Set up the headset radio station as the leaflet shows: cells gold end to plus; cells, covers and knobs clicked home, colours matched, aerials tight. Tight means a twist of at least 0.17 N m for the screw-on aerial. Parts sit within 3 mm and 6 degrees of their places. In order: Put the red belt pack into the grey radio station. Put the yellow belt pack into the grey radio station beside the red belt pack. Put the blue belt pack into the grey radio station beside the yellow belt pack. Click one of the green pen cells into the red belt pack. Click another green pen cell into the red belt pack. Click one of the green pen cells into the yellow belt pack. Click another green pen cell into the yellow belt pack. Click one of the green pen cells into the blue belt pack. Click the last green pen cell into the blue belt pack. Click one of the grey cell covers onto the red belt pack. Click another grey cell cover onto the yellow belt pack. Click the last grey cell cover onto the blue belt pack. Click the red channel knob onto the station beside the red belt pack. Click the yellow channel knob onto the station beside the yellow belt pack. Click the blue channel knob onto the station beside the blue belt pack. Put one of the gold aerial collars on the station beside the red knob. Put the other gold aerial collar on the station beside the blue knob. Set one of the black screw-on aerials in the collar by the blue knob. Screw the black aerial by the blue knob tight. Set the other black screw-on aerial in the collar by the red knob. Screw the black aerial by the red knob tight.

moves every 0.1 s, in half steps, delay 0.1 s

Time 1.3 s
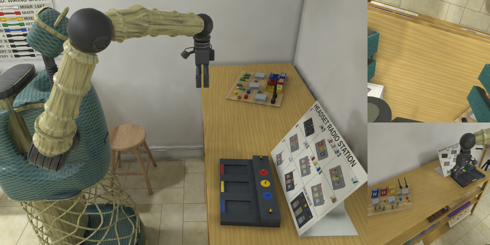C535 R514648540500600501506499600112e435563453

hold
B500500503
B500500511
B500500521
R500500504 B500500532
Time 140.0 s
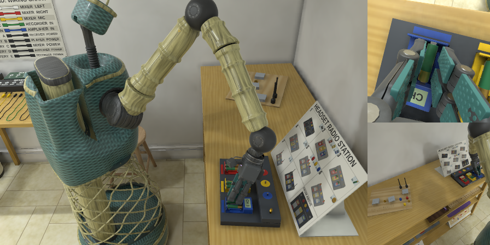C535 R536708435464591480509525596019e511574524

R497496498512498479500
R494502494514498476500
R496504495514498476500
R498502499515498474500e440470440
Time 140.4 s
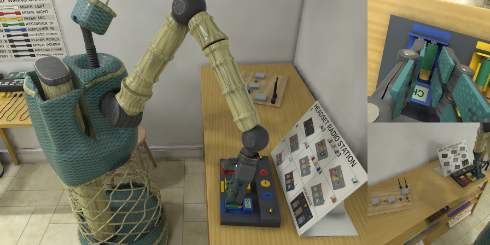C535 R536708435479597488511514598019e498566511

R498500496515498474500e445476447
R496502495514496476500e448480449
R496502495513496477500e451484449
R497500498508498486500
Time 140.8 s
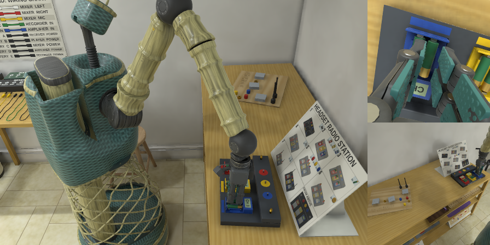C535 R535708434498600499510502599019e487562500

R497498501503500495500
hold
R502500501500500500481
R500500500
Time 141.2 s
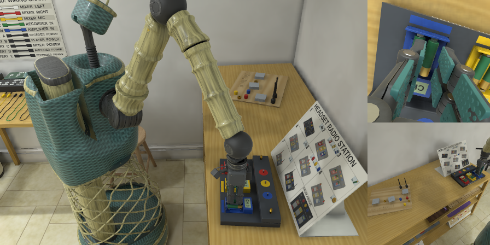C535 R535708434500600500510500600019e485561498

hold
hold
R499500502
R499508502e513504505
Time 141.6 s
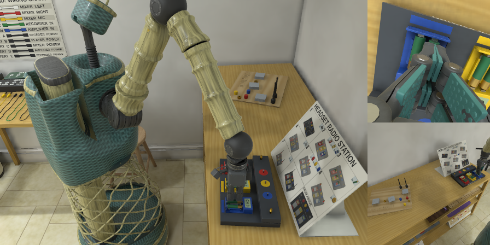C535 R535708434500600500510500600000e485561498

R499516502e521510508
R500516500e522510506
R498512499e519508507
hold
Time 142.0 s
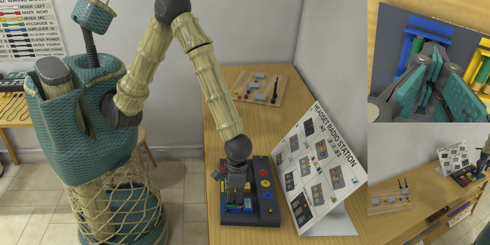C535 R535711434500600500510500600000e490563500

R499508502
R499504502
hold
R499500502
R499490502e507500520
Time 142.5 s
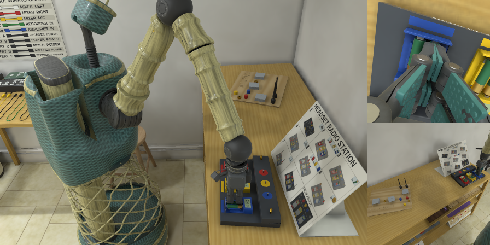C535 R535711434500600500510500599000e490563500

R500474504e516500544
R507460520e523498573
R512454539e515496582
R521462563500502500500e503492583
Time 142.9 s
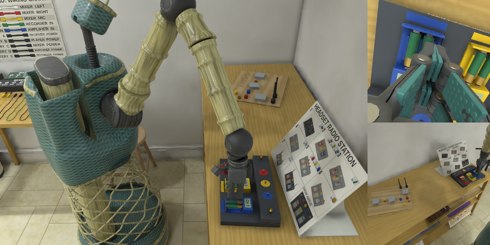C535 R536704438500600500510500599000e493563514

R530474584500502500540e497492581
R535486603500504500540e498496587
R537494611500504500540e498502591
R540498615500506500539e499506590
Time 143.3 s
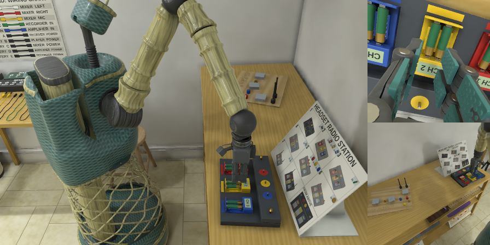C535 R544701459500600499512501599044e493562533

R538502614502506501500e498508587
R540502615503506499500e497510586
R542502616503506499500e492514586
R540502615501506498500e491516585
